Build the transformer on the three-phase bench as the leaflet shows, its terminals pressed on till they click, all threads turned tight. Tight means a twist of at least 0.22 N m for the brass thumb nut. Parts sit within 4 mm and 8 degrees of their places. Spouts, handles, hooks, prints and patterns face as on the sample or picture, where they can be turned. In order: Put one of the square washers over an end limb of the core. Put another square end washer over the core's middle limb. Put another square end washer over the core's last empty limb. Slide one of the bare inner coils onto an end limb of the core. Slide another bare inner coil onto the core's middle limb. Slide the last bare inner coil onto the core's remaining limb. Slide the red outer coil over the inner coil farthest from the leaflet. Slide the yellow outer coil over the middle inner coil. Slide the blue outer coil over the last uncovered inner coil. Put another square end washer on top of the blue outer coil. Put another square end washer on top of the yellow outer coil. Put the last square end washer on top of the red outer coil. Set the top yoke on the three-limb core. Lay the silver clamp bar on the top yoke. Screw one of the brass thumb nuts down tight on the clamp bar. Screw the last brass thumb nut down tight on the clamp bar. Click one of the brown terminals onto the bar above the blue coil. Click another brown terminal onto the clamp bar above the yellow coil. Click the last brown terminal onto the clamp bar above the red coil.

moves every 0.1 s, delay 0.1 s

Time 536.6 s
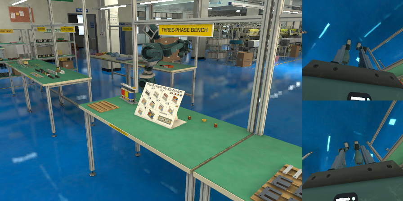C517 R589593912501600499469500405049e541554856 L608593971499600501469500405043e600542999

B510499491
B505499495
B505499497
B510497494
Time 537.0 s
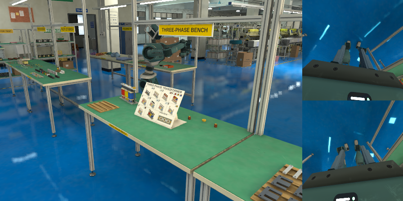C517 R591593907500600499466500406049e542554852 L612593965499600501467500406043e606542999

B520495489
B529492484
B538490480
B545487476
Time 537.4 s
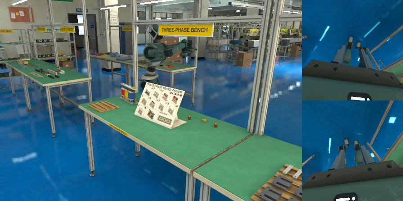C517 R595592900501600499464499407049e545554847 L617593958500600500464500407043e614542999

B552485472
B558483468
B562481465
B566480463
